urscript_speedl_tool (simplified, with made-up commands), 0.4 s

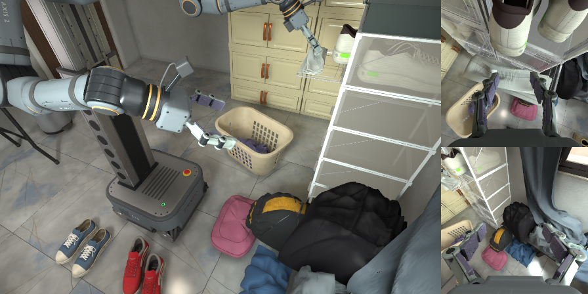R -5 328 404, 85 50 17, 17 5 -98, 106. L 319 403 919, 61 78 -13, -7 -12 -99, 63. Camera 1348, -5 70 71, 100 7 0

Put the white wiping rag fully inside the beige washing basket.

right: speedl(in_tool([0.000, 0.000, 0.000, 0.00, 0.00, 0.00]), a=5)
right: rq_move(0)
left: speedl(in_tool([-0.001, -0.011, 0.008, 0.01, 0.07, 0.21]), a=5)
left: rq_move(102)
